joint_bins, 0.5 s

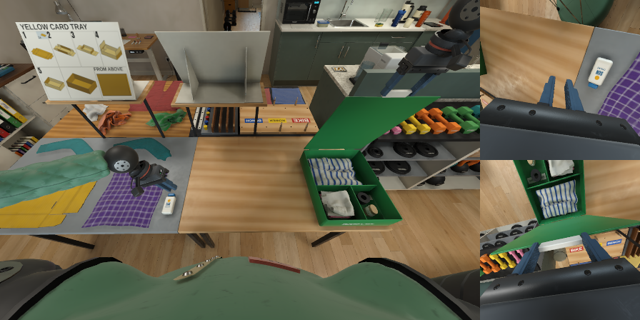R joints 84 81 -67 117 93 -100 35, 630 -518 488, 11 0 -99, -1 100 0, 80. L joints 33 80 -59 140 80 -59 53, 442 279 181, 0 -43 -90, 0 90 -43, 20. Torso joints 831. Base. Head 0 52. Camera 134 -1 763, 61 0 -79, 0 -100 0

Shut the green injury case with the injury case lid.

119 149 128 151 135 133 132 176 128 128 128 128 128 128 128 46 128 128 128 128 128 128
